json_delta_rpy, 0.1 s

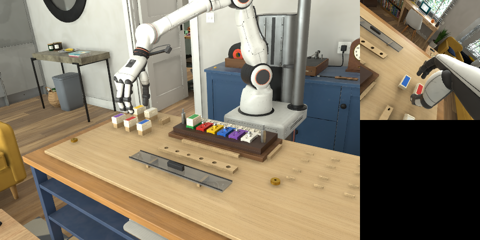R 573 -269 961, -1 1 -100, 100 1 -1, 68, tips 21 21 176, 34 111 178, 9 111 178, -14 57 94, -30 56 84. Base. Camera 1372 618 1358, -71 -60 -37, -62 78 -7

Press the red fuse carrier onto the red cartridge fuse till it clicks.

{"arm": {"position": {"x": 3.4, "y": -10.8, "z": -8.3}}}
